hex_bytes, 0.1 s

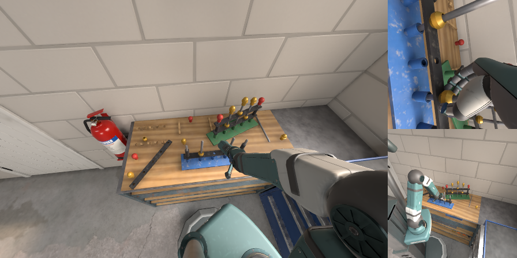R 183 643 318, 39 87 29, -59 0 81, 23, tips 14 25 124, 24 62 125, 6 63 125. Base. Head 53 54. Camera 763, 0 81 58, 100 0 0

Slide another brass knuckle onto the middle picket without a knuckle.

800800800800800800E887FA7B980D80681A80680082D80D800800800800800
